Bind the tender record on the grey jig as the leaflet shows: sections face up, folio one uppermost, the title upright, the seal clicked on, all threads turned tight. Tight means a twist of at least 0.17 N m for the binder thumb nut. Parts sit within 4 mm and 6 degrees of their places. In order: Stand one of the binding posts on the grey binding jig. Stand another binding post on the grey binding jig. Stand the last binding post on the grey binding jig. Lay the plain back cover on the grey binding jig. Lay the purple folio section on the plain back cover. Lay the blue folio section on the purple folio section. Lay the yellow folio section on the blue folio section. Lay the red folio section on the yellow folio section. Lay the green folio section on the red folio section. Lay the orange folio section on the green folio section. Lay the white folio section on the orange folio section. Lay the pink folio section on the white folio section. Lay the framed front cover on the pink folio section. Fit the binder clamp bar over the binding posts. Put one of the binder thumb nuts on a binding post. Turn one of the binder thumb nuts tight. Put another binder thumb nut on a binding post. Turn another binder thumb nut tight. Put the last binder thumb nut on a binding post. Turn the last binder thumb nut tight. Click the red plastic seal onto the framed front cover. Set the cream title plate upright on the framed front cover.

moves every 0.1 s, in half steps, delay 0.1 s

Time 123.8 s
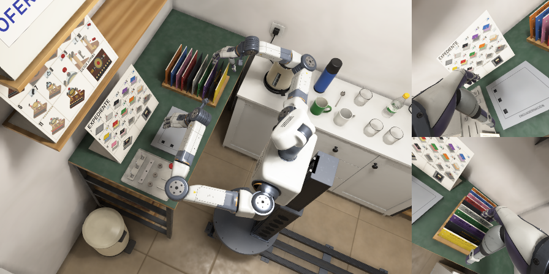C562 R555852537500600500408500540096t515488623i521606624m504606625r487607622l472604602e655834530 L500864450500600500592500460096t515512623i521394624m504394625r487393622l472396602e500832361

hold
R500494500e500494500 L500494500
R500482500e500482500 L500482500e500482500
R500466500e500468500 L500466500e500466500
R500454500e496464501 L501454499e500456500
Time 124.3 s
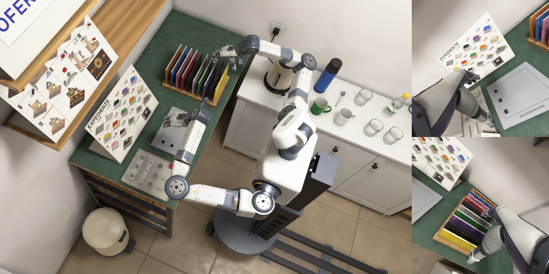C562 R555849537500600500408500540096t515488623i521606624m504606625r487607622l472604602e655832530 L500861450500600500592500460096t515512623i521394624m504394625r487393622l472396602e500830361

R500448500e491466502 L501448499e501452501
R500448500e493462501 L500448500e501452501
R500454500e499456501 L499454501e500454500
R500462500e503456500 L500464500e500462500
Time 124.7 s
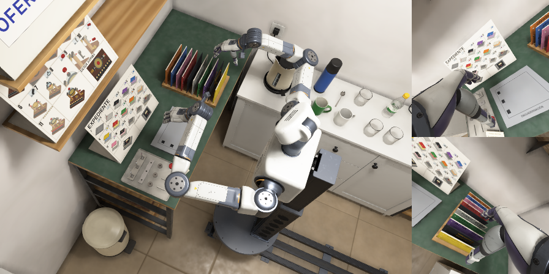C562 R555838537500600500408500540096t515488623i521606624m504606625r487607622l472604602e654825530 L500850450500600500592500460096t515512623i521394624m504394625r487393622l472396602e500820361

R500478500e510456496 L500480500e500474500
L500492500
hold
hold
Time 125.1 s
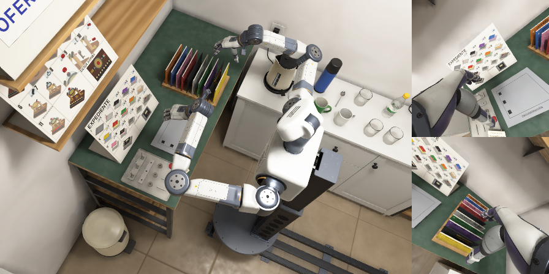C562 R555834537500600500408500540096t515488623i521606624m504606625r487607622l472604602e655816530 L500846450500600500592500460096t515512623i521394624m504394625r487393622l472396602e500814361

hold
R500500500
B500500505
B500500519
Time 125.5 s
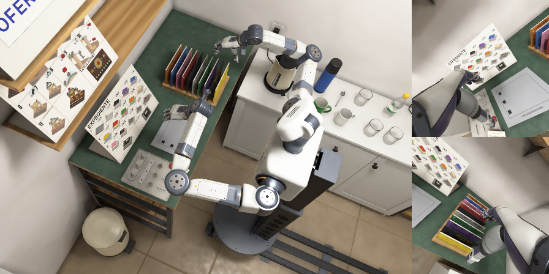C562 R555834537500600500408500540096t515488623i521606624m504606625r487607622l472604602e655816530 L500846450500600500592500461096t515512623i521394624m504394625r487393622l472396602e500814361

B500500537
B500500551
B500500557
B500500554
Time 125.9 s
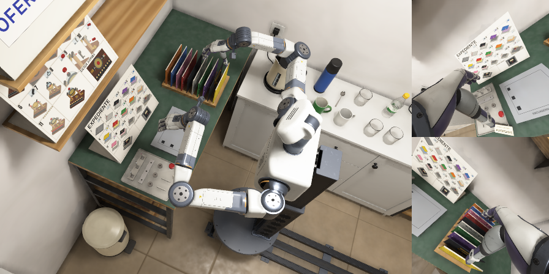C562 R538834528500600500404500528096t515488623i521606624m504606625r487607622l472604602e641816532 L493846435500600500596500472096t515512623i521394624m504394625r487393622l472396602e504814349

B500500544
B500500527
hold
hold
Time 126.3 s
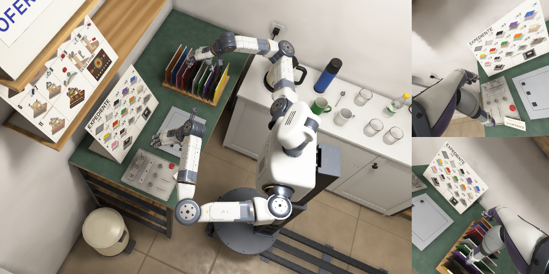C562 R523834517500600500401500517096t515488623i521606624m504606625r487607622l472604602e621817534 L489846419500600500599500483096t515512623i521394624m504394625r487393622l472396602e510814333

hold
hold
hold
hold
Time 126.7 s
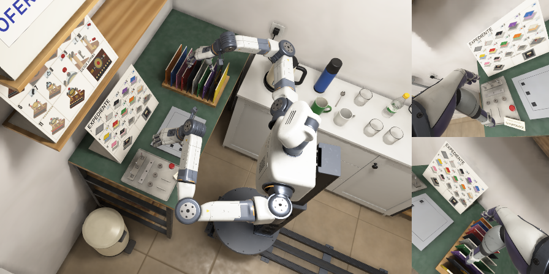C562 R523834518500600500402500518096t515488623i521606624m504606625r487607622l472604602e622816534 L489846420500600500598500483096t515512623i521394624m504394625r487393622l472396602e510814334

Ri499500500m500496500
Ri497500500m500476497r500484501l500495502
Ri496500500m501450480r500456492l502471507
Ri495500500m502446456r502439465l506443491
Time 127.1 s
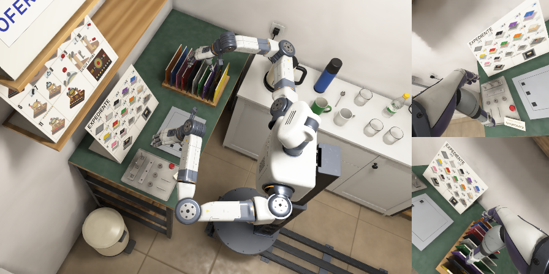C562 R523834518500600500402500518095t515488623i519606624m504589624r487596623l472600604e622816534 L489846420500600500598500483096t515512623i521394624m504394625r487393622l472396602e510814334

Rm502468457r503454448l507443463
Rm501489475l504469455
Rr501497482l500493469
Rm500499495r500500496l500500490
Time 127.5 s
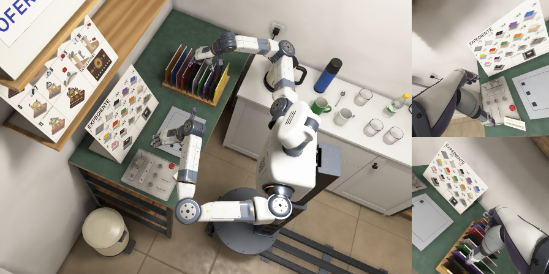C562 R523834517500600500402500518072t515488623i515605624m506544578r490539571l478538564e622816534 L489846420500600500598500483096t515512623i521394624m504394625r487393622l472396602e510814334

Rr500501496l501501495
Rr500501496
Rr500500498l501500498
Rr500500499
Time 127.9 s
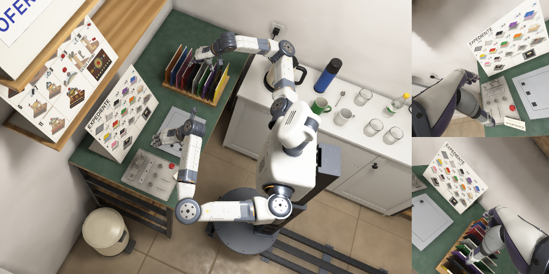C562 R523834517500600500402500518072t515488623i515605624m506544574r490540567l479539559e622816534 L489846420500600500598500483096t515512623i521394624m504394625r487393622l472396602e510814334

hold
hold
Rl500501500
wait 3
Rt500501501i500498501 L501500497500502500500
Rt500512502i500483502 L503500485500510500500
Rt500512501 L506502469500522500500
Rt500513501i500488500 L508502443500538500500
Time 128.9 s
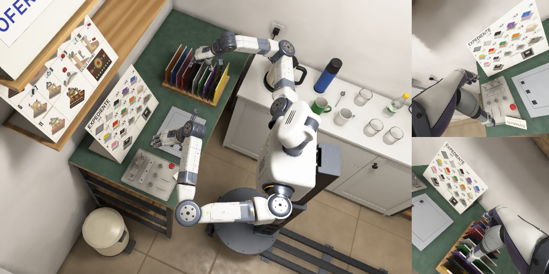C562 R523834518500600500402500517061t515493624i515594626m506544574r490540566l479539559e622816534 L490846418500600500597500477096t515512623i521394624m504394625r487393622l472396602e510815332

Ri500491499 L511504419500554500500
Ri500489500 L515506403502564499500
Rt500503498i500488500 L519508396502570499500
Rt500507499i500488500 L518510395500572500500
